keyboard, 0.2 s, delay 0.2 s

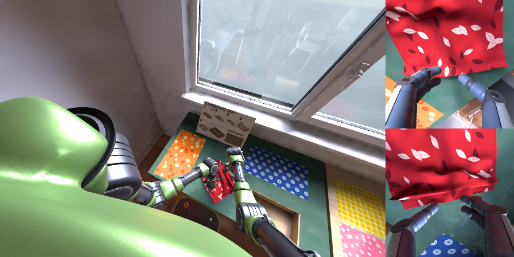R 268 955 269, -4 100 8, -38 -9 92, 40, tips 0 -29 145, 12 28 146, -12 28 146. L 107 952 185, -2 100 8, 14 8 -99, 32, tips 0 25 146, 12 -24 147, -12 -24 146. Base. Camera 1010, 0 83 56, 100 0 0

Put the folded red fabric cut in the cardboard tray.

R> x1
